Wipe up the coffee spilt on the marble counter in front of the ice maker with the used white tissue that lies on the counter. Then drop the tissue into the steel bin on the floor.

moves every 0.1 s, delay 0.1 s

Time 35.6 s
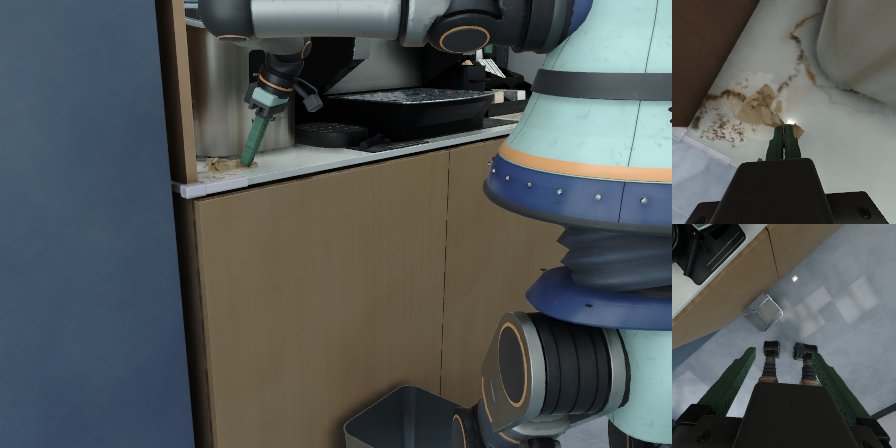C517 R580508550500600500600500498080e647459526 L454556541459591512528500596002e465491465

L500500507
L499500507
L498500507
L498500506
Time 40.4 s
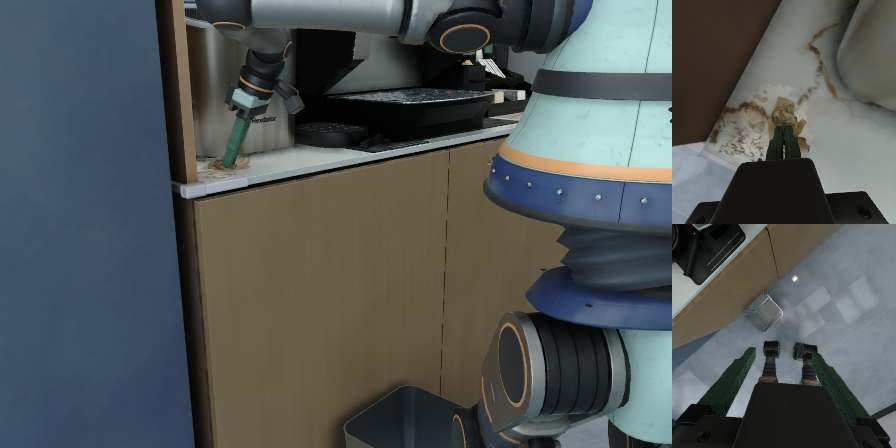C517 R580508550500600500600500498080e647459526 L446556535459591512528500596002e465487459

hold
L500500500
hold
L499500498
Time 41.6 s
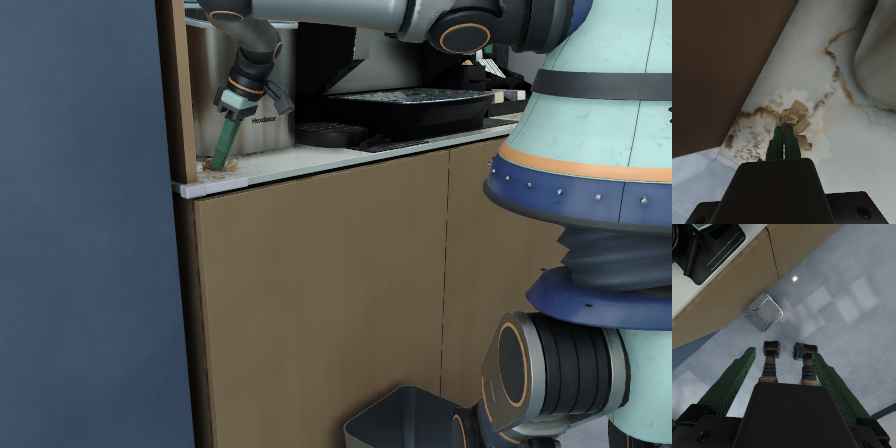C517 R580508550500600500600500498080e647459526 L441556530459591512527500596002e466484454

L495500494
L495500494e501500493
L494500495
L494500496
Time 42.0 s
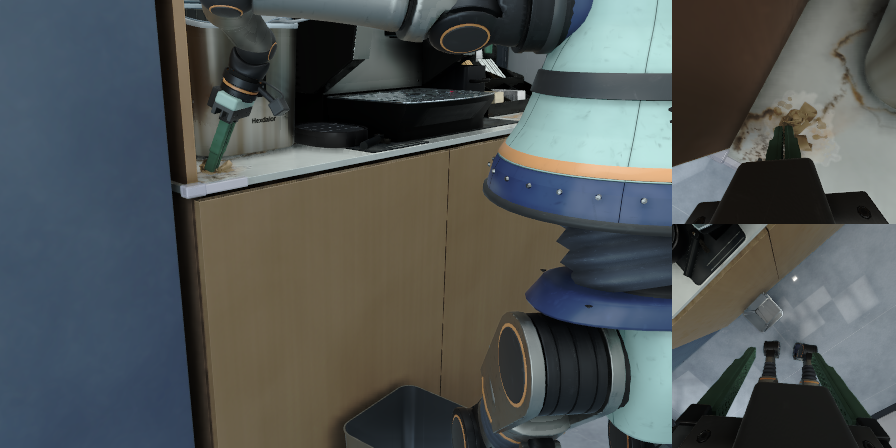C517 R580508550500600500600500498080e647460526 L439556527459591511526500597002e466483452

L493500497
L493500497
L494500498
L494500499
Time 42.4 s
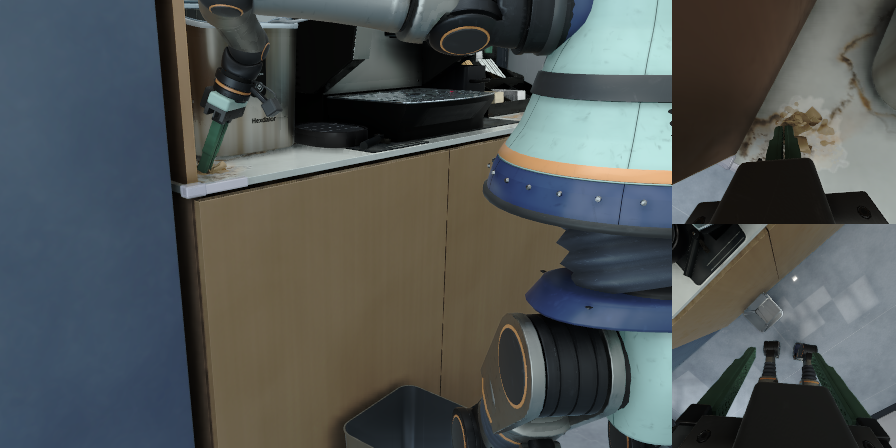C517 R580508550500600500600500498080e647460526 L436556526459591511526500597002e466483451

L493500500
L493500501
L494500502
L494500502
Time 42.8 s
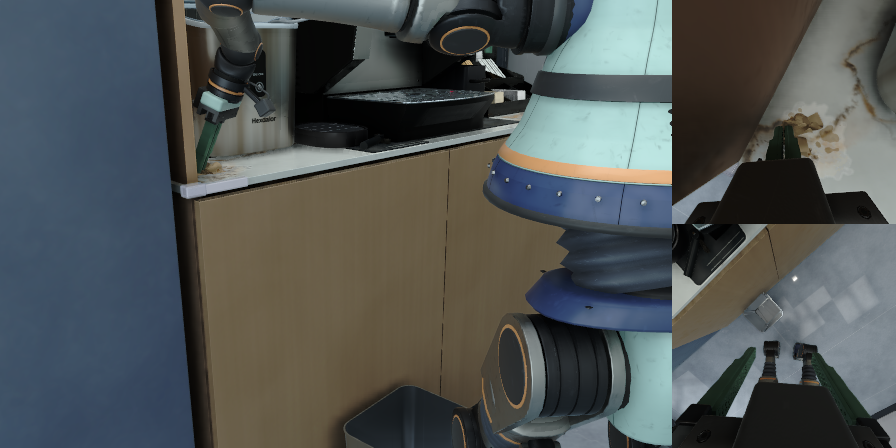C517 R580508550500600500600500498080e647460526 L434556525459591511526500597002e466483451

L494500502
L495500503
L496500504
L496500504
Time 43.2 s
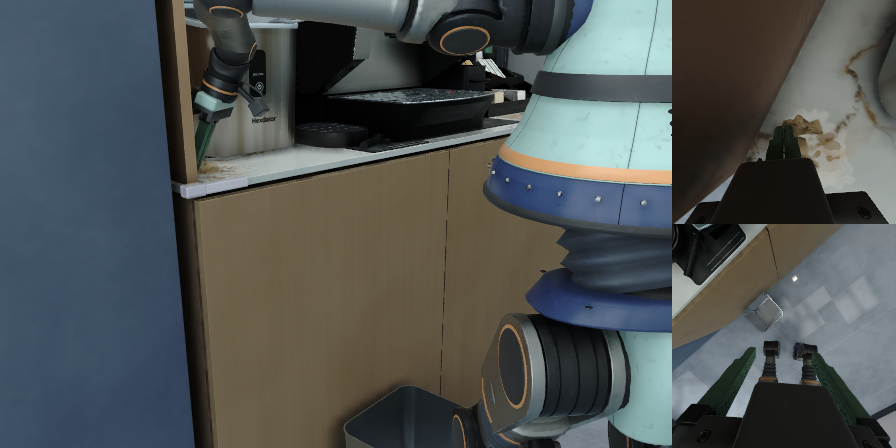C517 R580508550500600500600500498080e647460526 L431556526459591511526500597002e466484452

L495500503
L495500503
L496500504
L496500505
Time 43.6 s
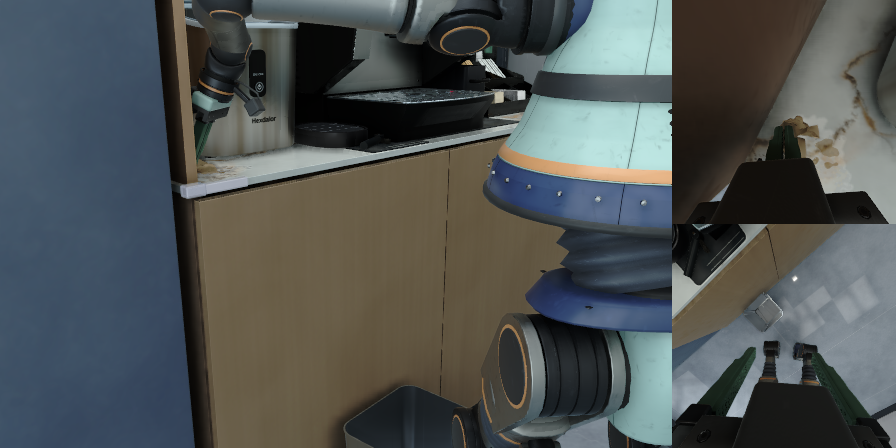C517 R580508550500600500600500498080e647460526 L429556528459591511526500597002e466484453

L497500504
L497500504
L497499504
L497500504
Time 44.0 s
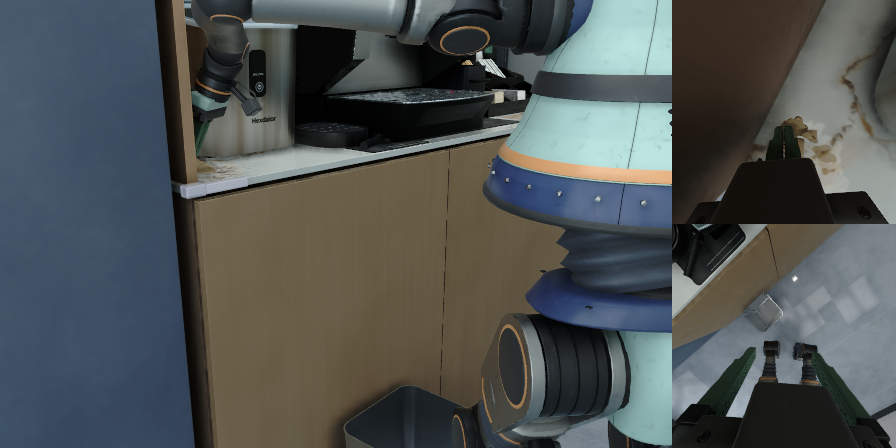C517 R580508550500600500600500498080e647460526 L428556530459591511526500597002e466486455

L497500504
L497500505
L497500505
L497500504
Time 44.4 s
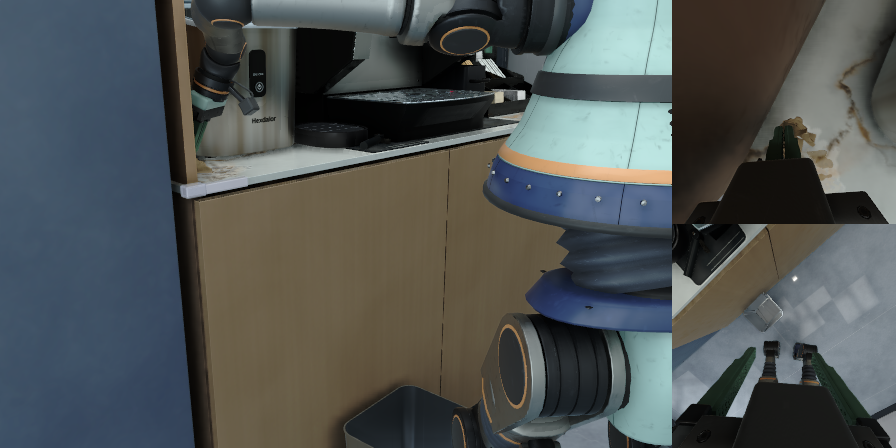C517 R580508550500600500600500498080e647460526 L427556532459591511526500597002e465487457

L498500504
L499500503
L499500502
hold
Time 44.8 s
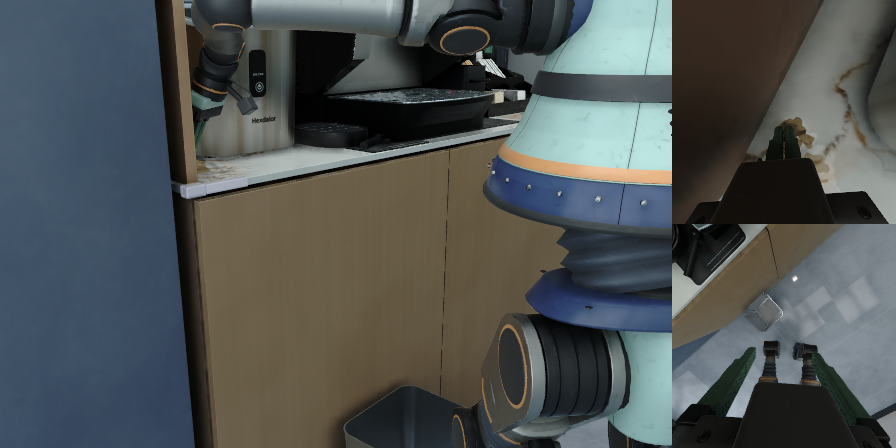C517 R580508550500600500600500498080e647460526 L426556533459591511526500597002e465488459

hold
hold
L503500496500501500500
L506500492
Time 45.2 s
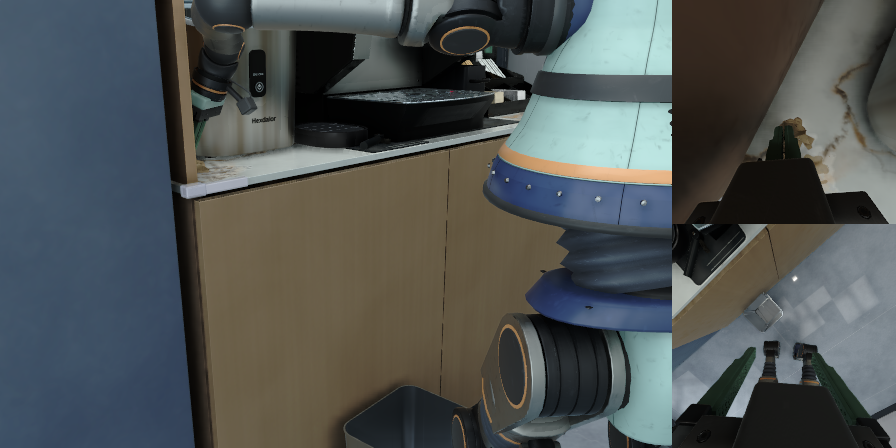C517 R580508550500600500600500498080e647460526 L425556533459591511526500597002e465488459

L507500491
L507500491
L507500491500501500500
L508500492
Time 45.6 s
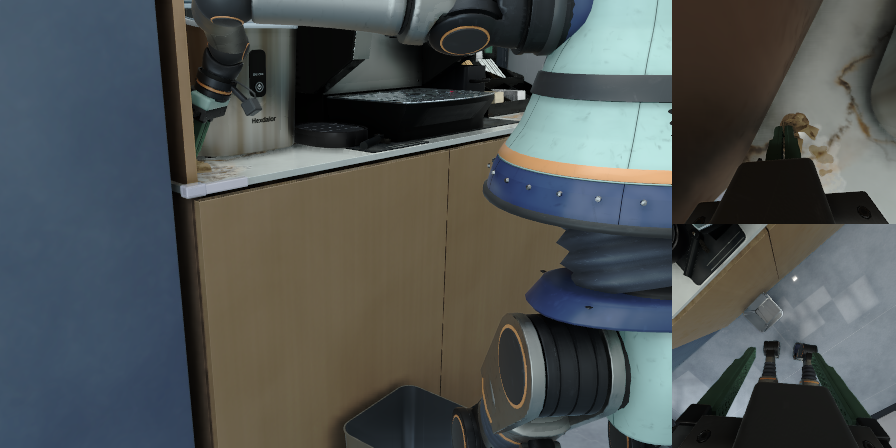C517 R580508550500600500600500498080e647460526 L428556530459590512527500596002e466485455

L508500493
L509501494
L509500495
L509500495
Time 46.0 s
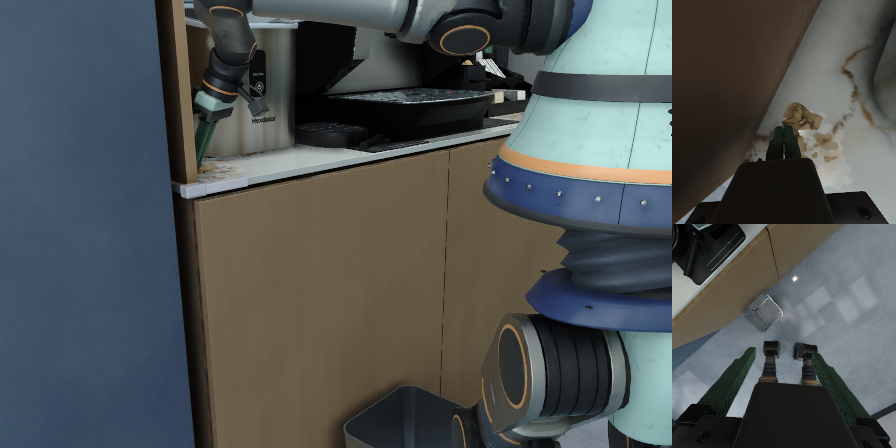C517 R580508550500600500600500498080e647460526 L432556527459590512528500596002e466483452

L509500496
L509500497
L508500499
L507500500
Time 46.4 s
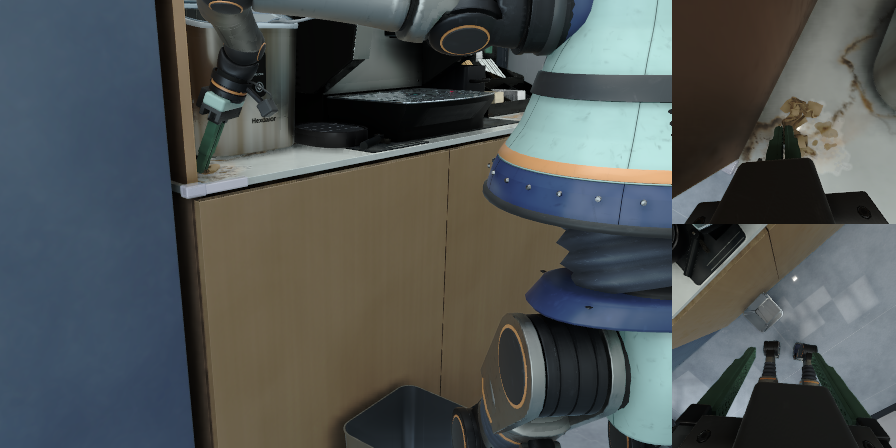C517 R580508550500600500600500498080e647460526 L436556525459590512528500596002e467482450

L507500501
L507500502
L507500503
L506500503
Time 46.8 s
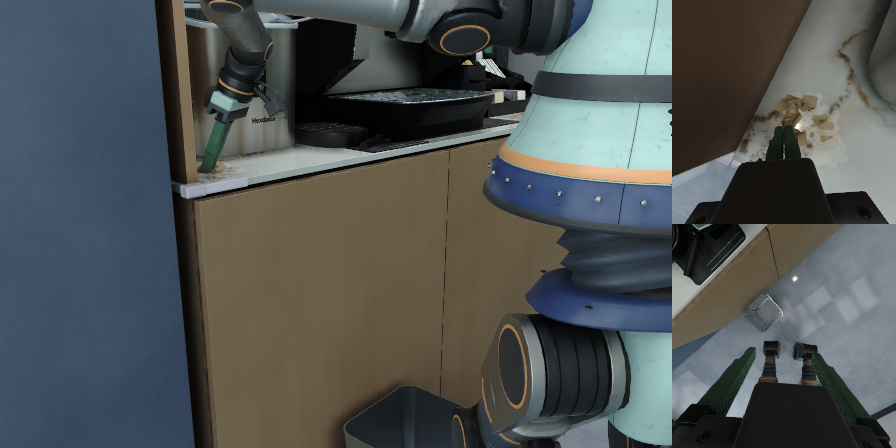C517 R580508550500600500600500498080e647460526 L439556526459590512528500596002e467482450

L506500503
L505500503
L505500504
L506500504
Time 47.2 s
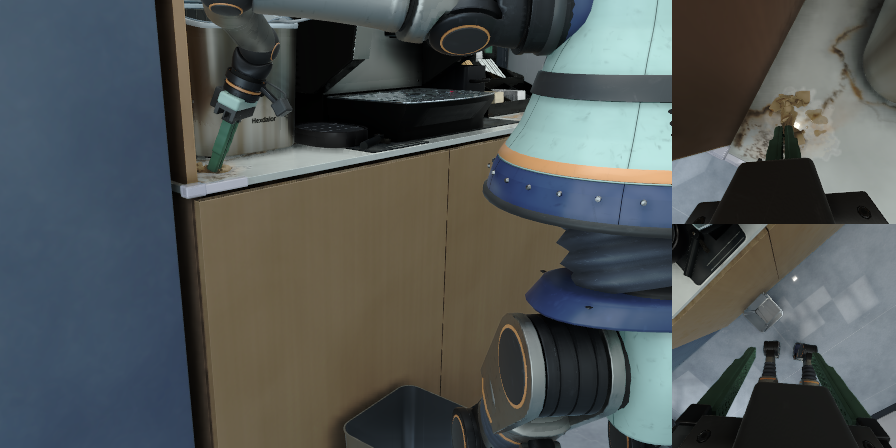C517 R580508550500600500600500498080e647460526 L441556527459590512528500596002e466483451

L506500504
L505500504
L504500504
L504500504
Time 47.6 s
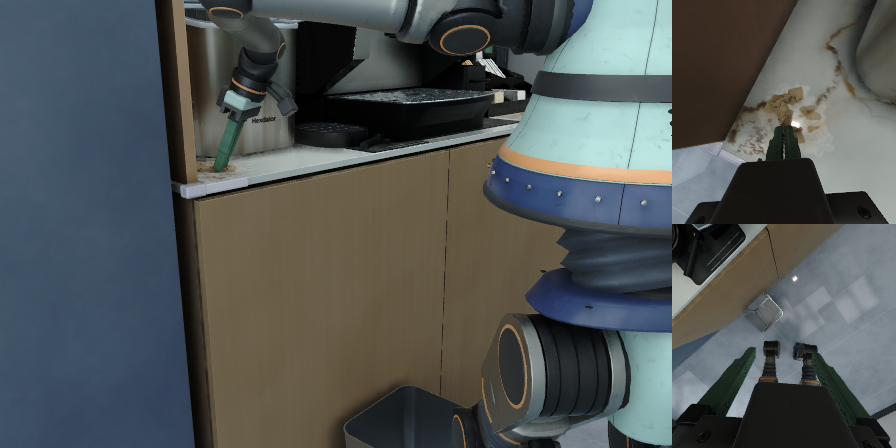C517 R580508550500600500600500498080e647460526 L444556529459590512528500596002e466484453

L505500505
L505500505
L504500505
L504500505
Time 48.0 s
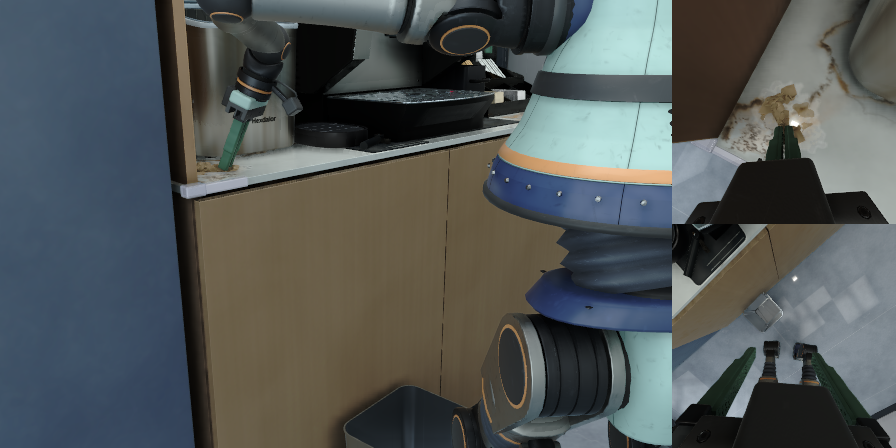C517 R580508550500600500600500498080e647460526 L445556531459590512528500596002e466485455

L504500505
L504500505
L503500505
L503500505
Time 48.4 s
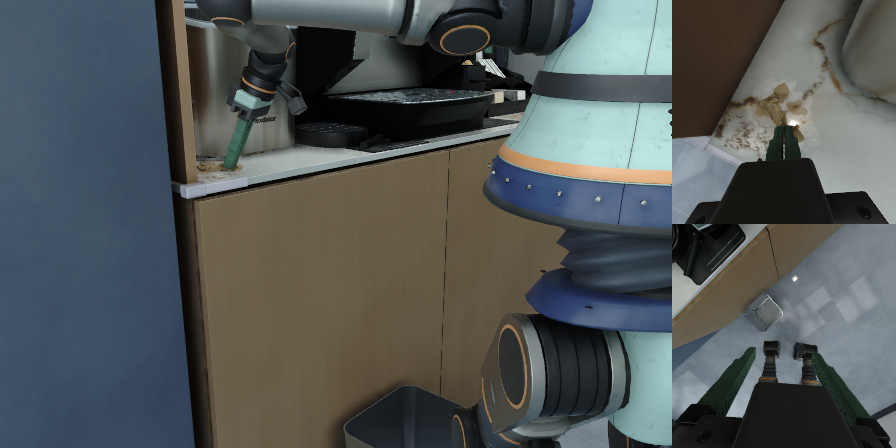C517 R580508550500600500600500498080e647460526 L447556533459590512528500596002e465486457

L503500505
L504500505
L503500504
L503500504
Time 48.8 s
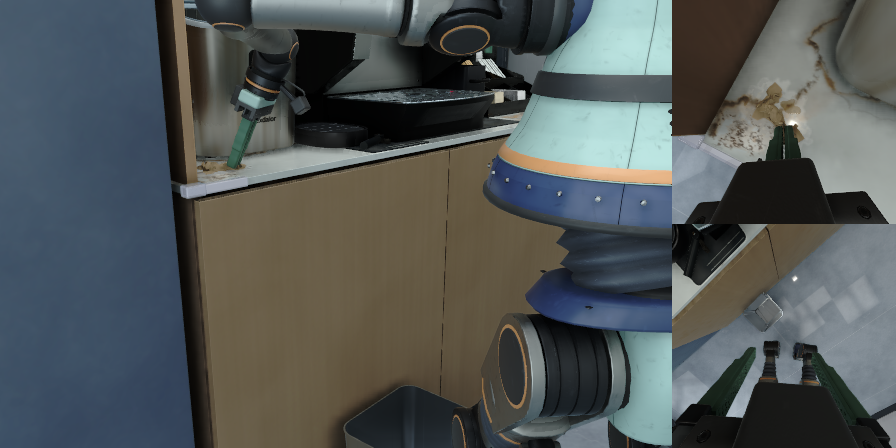C517 R580508550500600500600500498080e647460526 L449556535459590512528500596002e465487459

L503500505
L502500505
L502500505
L502499505
